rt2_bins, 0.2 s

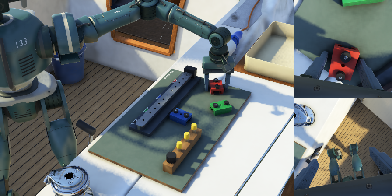R 449 -72 344, 0 0 -100, 0 -100 0, 110. L 220 726 26, 0 1 -100, -30 -95 -1, 64. Base. Camera 1438 111 956, -78 22 -59, 29 96 -3

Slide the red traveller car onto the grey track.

0 128 128 128 128 128 128 0 128 128 128 128 128 128 169 128 128 128
